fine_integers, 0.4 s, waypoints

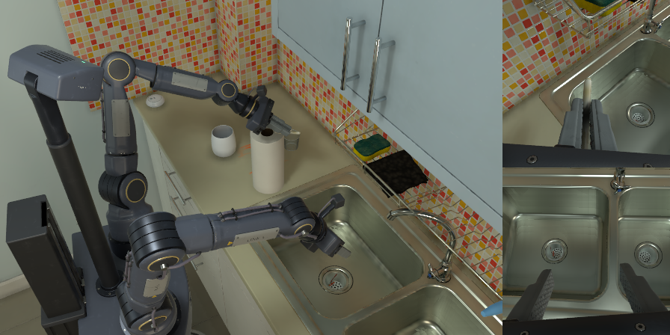R 541 -216 286, 55 18 -82, 31 -95 0, 70. L 575 235 291, 74 -35 -57, -54 -82 -20, 8. Base. Camera 137 -979 1339, 19 71 -68, 96 -29 -4
54089,-21557,28583,-28709,-4524,-9078,7000,57452,23484,29084,25445,-9070,14095,753,0,0,0

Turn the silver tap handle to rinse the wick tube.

54222,-21806,28383,-28736,-4686,-8939,7000,57585,23235,29084,25512,-8968,14082,0,2537,-10747,385
